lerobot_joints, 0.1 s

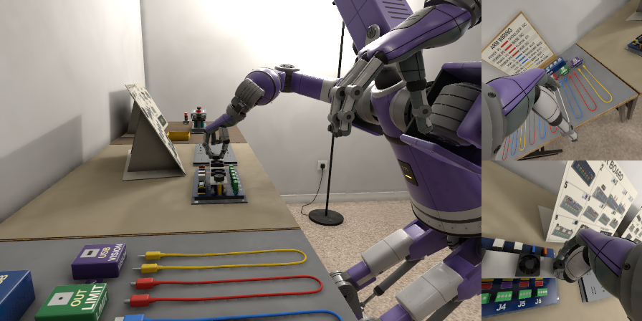R joints 147 58 -113 121 -120 80 -87, 535 -245 69, 0 1 -100, 89 -45 0, 16, tips 14 31 124, 24 63 125, 6 61 125, -10 40 63. L joints 150 97 -64 127 100 -100 31, 348 368 259, 0 0 -100, -100 0 0, 96, tips 15 12 123, 21 -106 124, 4 -106 125, -13 -107 122. Torso joints 283. Base. Camera 569 740 317, -11 -96 -26, -99 11 1
{"right_j1.pos": 146.7, "right_j2.pos": 58.5, "right_j3.pos": -112.8, "right_j4.pos": 121.2, "right_j5.pos": -120.0, "right_j6.pos": 80.2, "right_j7.pos": -86.9, "right_grip.pos": 17, "right_thumb_x.pos": 13.8, "right_thumb_y.pos": 30.8, "right_thumb_z.pos": 123.9, "right_index_x.pos": 23.6, "right_index_y.pos": 62.6, "right_index_z.pos": 125.2, "right_middle_x.pos": 5.7, "right_middle_y.pos": 61.4, "right_middle_z.pos": 124.8, "right_ring_x.pos": -9.9, "right_ring_y.pos": 40.4, "right_ring_z.pos": 63.2, "left_j1.pos": 150.3, "left_j2.pos": 97.1, "left_j3.pos": -64.0, "left_j4.pos": 127.5, "left_j5.pos": 99.9, "left_j6.pos": -100.3, "left_j7.pos": 31.4, "left_grip.pos": 100, "left_thumb_x.pos": 15.1, "left_thumb_y.pos": 12.3, "left_thumb_z.pos": 123.0, "left_index_x.pos": 21.1, "left_index_y.pos": -105.7, "left_index_z.pos": 124.2, "left_middle_x.pos": 3.9, "left_middle_y.pos": -106.4, "left_middle_z.pos": 125.1, "left_ring_x.pos": -12.5, "left_ring_y.pos": -106.9, "left_ring_z.pos": 121.5, "t1.pos": 282.5, "forward.pos": 0.0, "left.pos": 0.0, "turn_left.pos": 0.0}

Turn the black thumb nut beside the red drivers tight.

{"right_j1.pos": 144.8, "right_j2.pos": 48.6, "right_j3.pos": -111.4, "right_j4.pos": 114.7, "right_j5.pos": -113.8, "right_j6.pos": 96.4, "right_j7.pos": -61.8, "right_grip.pos": 1, "right_thumb_x.pos": 18.6, "right_thumb_y.pos": 62.7, "right_thumb_z.pos": 109.6, "right_index_x.pos": 20.8, "right_index_y.pos": 45.8, "right_index_z.pos": 119.3, "right_middle_x.pos": 5.0, "right_middle_y.pos": 47.6, "right_middle_z.pos": 117.9, "right_ring_x.pos": -9.9, "right_ring_y.pos": 40.4, "right_ring_z.pos": 61.1, "left_j1.pos": 150.3, "left_j2.pos": 97.2, "left_j3.pos": -64.0, "left_j4.pos": 127.5, "left_j5.pos": 99.9, "left_j6.pos": -100.2, "left_j7.pos": 31.4, "left_grip.pos": 100, "left_thumb_x.pos": 15.1, "left_thumb_y.pos": 12.0, "left_thumb_z.pos": 123.1, "left_index_x.pos": 21.1, "left_index_y.pos": -105.7, "left_index_z.pos": 124.2, "left_middle_x.pos": 4.0, "left_middle_y.pos": -106.5, "left_middle_z.pos": 125.0, "left_ring_x.pos": -12.5, "left_ring_y.pos": -106.9, "left_ring_z.pos": 121.5, "t1.pos": 282.9, "forward.pos": 0.0, "left.pos": 0.0, "turn_left.pos": 0.0}
